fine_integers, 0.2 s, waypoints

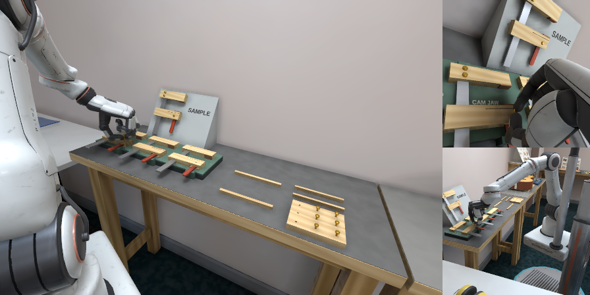R 372 467 46, 9 -2 -100, 97 -21 9, 0, tips 24 54 154, 26 80 157, 10 64 90, -15 61 80, -31 59 72. Base. Camera 95 -330 392, 65 63 -42, 72 -69 6
37170,46734,4604,23897,19232,899,0,2437,5380,15408,2583,7958,15682,962,6427,8961,-1474,6091,7957,-3136,5897,7248,0,0,0

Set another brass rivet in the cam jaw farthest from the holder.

37154,46691,4428,23896,19236,908,0,2475,5751,15273,2599,7609,15518,963,6428,8977,-1422,6137,7901,-3060,5879,7243,2,1,-2
